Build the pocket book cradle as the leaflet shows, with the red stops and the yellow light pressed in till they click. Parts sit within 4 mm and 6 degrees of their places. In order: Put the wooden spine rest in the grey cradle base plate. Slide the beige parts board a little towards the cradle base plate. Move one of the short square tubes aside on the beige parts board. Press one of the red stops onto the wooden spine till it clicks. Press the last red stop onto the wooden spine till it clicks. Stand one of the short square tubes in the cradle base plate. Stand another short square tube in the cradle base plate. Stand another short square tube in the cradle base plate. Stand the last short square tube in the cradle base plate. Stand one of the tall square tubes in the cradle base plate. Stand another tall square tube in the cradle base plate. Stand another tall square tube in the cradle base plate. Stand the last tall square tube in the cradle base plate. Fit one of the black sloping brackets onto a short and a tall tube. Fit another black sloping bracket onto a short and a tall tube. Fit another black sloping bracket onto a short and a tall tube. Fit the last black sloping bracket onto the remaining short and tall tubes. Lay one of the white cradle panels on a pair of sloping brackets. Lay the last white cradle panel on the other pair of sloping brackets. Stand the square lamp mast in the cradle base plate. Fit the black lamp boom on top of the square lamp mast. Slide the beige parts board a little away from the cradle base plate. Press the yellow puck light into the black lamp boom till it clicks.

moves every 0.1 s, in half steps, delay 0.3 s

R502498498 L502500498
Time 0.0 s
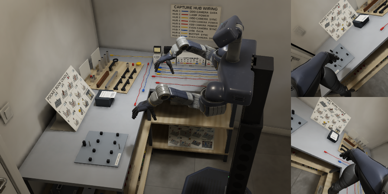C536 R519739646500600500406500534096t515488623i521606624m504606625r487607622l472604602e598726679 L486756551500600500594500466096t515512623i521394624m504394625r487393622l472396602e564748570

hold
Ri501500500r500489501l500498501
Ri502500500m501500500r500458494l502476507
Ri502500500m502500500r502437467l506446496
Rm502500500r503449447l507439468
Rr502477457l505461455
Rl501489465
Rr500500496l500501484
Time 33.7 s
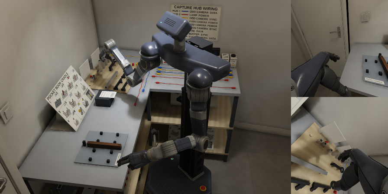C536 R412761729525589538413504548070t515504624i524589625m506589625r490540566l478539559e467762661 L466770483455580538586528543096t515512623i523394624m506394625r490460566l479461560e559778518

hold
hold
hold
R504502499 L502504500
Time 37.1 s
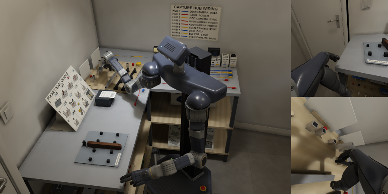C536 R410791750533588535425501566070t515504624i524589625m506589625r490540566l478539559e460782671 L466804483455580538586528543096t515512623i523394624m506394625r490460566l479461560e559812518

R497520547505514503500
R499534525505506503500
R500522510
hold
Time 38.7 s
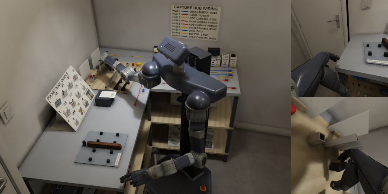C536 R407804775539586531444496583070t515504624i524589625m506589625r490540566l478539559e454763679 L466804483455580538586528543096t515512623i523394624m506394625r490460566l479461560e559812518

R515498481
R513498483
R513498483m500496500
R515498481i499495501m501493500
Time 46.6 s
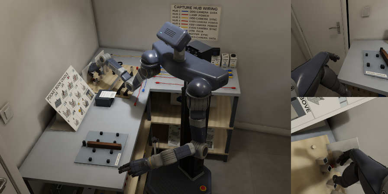C536 R383791728499588547400500498038t515521624i524573625m506574625r490540566l478539559e464773663 L466784483455580538586528543096t515512623i523394624m506394625r490460566l479461560e559792518

R502518500498500500500
R504536497
R504538499
R502532500
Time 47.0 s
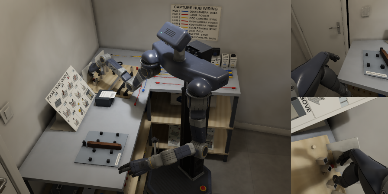C536 R383791728499588547400500498038t515521624i524573625m506574625r490540566l478539559e464773662 L466784483455580538586528543096t515512623i523394624m506394625r490460566l479461560e559792518

R502526500
R504522497
R504512499
hold
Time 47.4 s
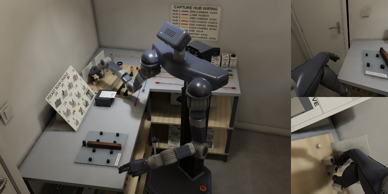C536 R383799728499589546400500498038t515521624i524573625m506574625r490540566l478539559e465775661 L466784483455580538586528543096t515512623i523394624m506394625r490460566l479461560e559792518

R502498500
Rt500504500i500496500m500496500
Rt500512500i500488500m500489500
Rt500512500i500488500m500488500
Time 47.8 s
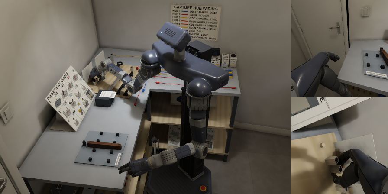C536 R383803728499589546400500498038t515521624i524573625m506574625r490540566l478539559e466776660 L466784483455580538586528543096t515512623i523394624m506394625r490460566l479461560e559792518

Rt500511500i500489500m500489500
Rt501504499i499498499m500499499
Rt501510497i499497498m500497498r500500498l501500498
Rt502516494i498494497m499495497r500500497
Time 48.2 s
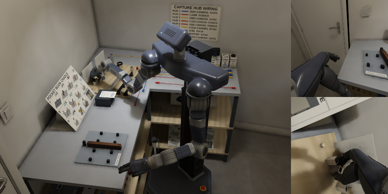C536 R383803728499589546400500498019t515530625i524564626m506564625r490540566l478539559e466776660 L466784483455580538586528543096t515512623i523394624m506394625r490460566l479461560e559792518

Rm499494497l501500497
R502494500t501515495i499490497m499492497r500500497
R502484500r500500497l501500497
R502474500
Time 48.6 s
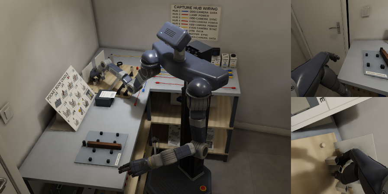C536 R383803728499589546400500498015t515533624i523563625m506563625r490540564l479539558e466776660 L466784483455580538586528543096t515512623i523394624m506394625r490460566l479461560e559792518

R502466500r500500497l500500498
R502462500l500500498
R504474499r499501497l500500498
hold
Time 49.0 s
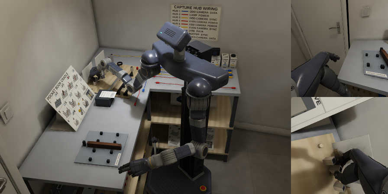C536 R383799728499589546400500498015t515533624i524562625m506563625r491540560l480539555e466775660 L466784483455580538586528543096t515512623i523394624m506394625r490460566l479461560e559792518

hold
Rr500501499l500501499
R504496499500502500500
R515488491500514500500
R527480481500524500500t501515495r500501499l500501499
R535476473500532500500
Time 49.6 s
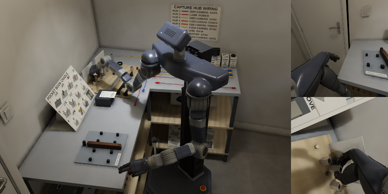C536 R383795728499589546400500498015t515533624i524562625m506563625r490541557l479540552e465774661 L466784483455580538586528543096t515512623i523394624m506394625r490460566l479461560e559792518

R541478472500536500500
R543484471500538500500
R541490472500538500500
R540494474500536500500
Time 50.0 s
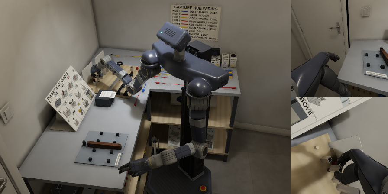C536 R388792724506589546401500514015t515532624i524562625m506563625r490542556l478541551e466777658 L466784483455580538586528543096t515512623i523394624m506394625r490460566l479461560e559792518

R536502477500532500500
R525524483500522500500
R513540491500510500500
R506528497e513508495
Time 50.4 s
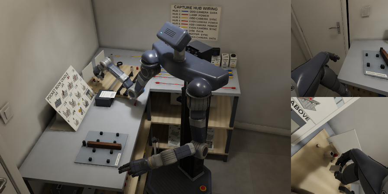C536 R397790718518589543409499541015t515532624i524562625m506563625r490542556l478541551e468782651 L466784483455580538586528543096t515512623i523394624m506394625r490460566l479461560e559792518

R504510499
hold
hold
hold
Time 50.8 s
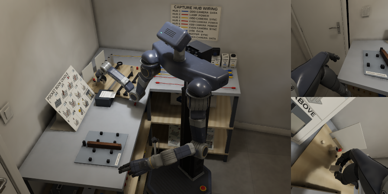C536 R400796715522589541413499550015t515532624i524562625m506563625r490542556l478541551e471784648 L466784483455580538586528543096t515512623i523394624m506394625r490460566l479461560e559792518

R502500498
R502504498
R502506498
R502508500
R502510500
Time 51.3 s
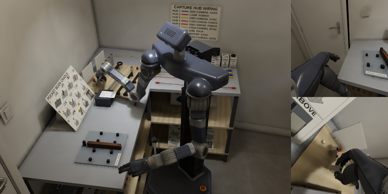C536 R400796715522589541413499550015t515532624i524562625m506563625r490542556l478541551e471785648 L466784483455580538586528543096t515512623i523394624m506394625r490460566l479461560e559792518

R502510500
R502508500
R502508500
R502508500
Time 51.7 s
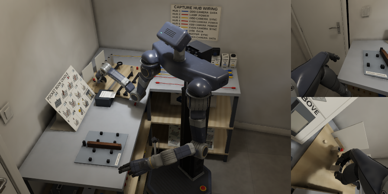C536 R400798715522589541413499550015t515532624i524562625m506563625r490542556l478541551e472785647 L466784483455580538586528543096t515512623i523394624m506394625r490460566l479461560e559792518

R502508500
R502508500
R502508500
R504508499
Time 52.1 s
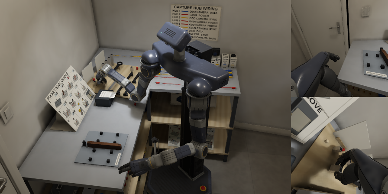C536 R400801715522589541413499550015t515532624i524562625m506563625r490542556l478541551e472785647 L466784483455580538586528543096t515512623i523394624m506394625r490460566l479461560e559792518

R504508499
hold
hold
Rt501511497i499494498m500494498r500501500l500501500
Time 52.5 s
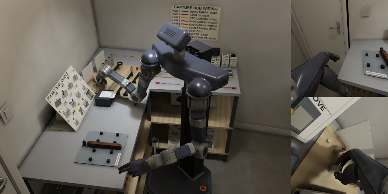C536 R400803715522589541413499550015t515532624i524562625m506563625r490542556l478541551e473786646 L466784483455580538586528543096t515512623i523394624m506394625r490460566l479461560e559792518

Rt500504499i500498499m500498499l500501500
Rt500499500i500501500m500501500r500499500l500499500
Rt500498500i500502500m500502500r500499500l500499500
Rt500497500i500503500m500503500
R502500502t500496500i500504500m500504500
Rt501495500i500505500m500504500r500499502l500500503
Rt501496500r500499506l501499503
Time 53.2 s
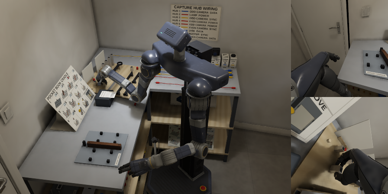C536 R400803715522589541413499550019t514530624i524564625m506565625r490542556l478541551e473786646 L466784483455580538586528543096t515512623i523394624m506394625r490460566l479461560e559792518

Rt501497500m500502500r500499505l501498506
hold
R502492500r500500502l500500504
R502472500r500500502l500500502
